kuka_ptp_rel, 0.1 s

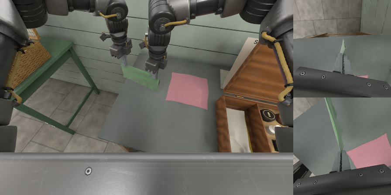R joints 112 4 -111 94 -69 21 122, 512 -42 173, 0 0 -100, 85 -52 0, 2. L joints 111 7 -121 74 -68 28 -145, 609 120 173, 0 -1 -100, 85 -52 0, 2. Torso joints 703. Base. Head 0 57. Camera 120 0 585, 54 0 -84, 0 -100 0

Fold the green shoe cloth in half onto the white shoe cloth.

R: PTP_REL {A1 0.62, A2 -0.70, A3 1.04, A4 1.73, A5 -0.03, A6 0.23, A7 3.74}
R: GRIP(0.0)
L: PTP_REL {A1 0.88, A2 1.46, A3 0.49, A4 2.93, A5 -0.13, A6 -0.35, A7 -0.23}
L: GRIP(0.7)
SET_torso({t1 -1.1})
